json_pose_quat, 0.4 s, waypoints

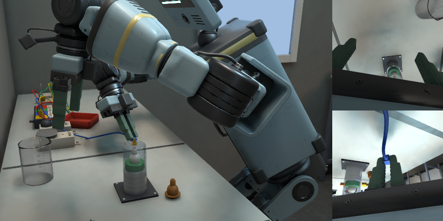R 379 217 931, -42 39 -82, -57 -82 -9, 10. L 483 469 1076, 17 1 -99, 0 -100 -1, 110. Base. Camera 295 1112 1273, -2 -96 -29, -100 2 1
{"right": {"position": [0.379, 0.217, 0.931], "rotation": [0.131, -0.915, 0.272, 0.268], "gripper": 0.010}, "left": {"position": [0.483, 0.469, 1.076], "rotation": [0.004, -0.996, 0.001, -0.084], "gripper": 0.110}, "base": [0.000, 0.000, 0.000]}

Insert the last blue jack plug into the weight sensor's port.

{"right": {"position": [0.427, 0.188, 0.989], "rotation": [0.117, -0.976, 0.161, 0.090], "gripper": 0.000}, "left": {"position": [0.483, 0.469, 1.075]}}
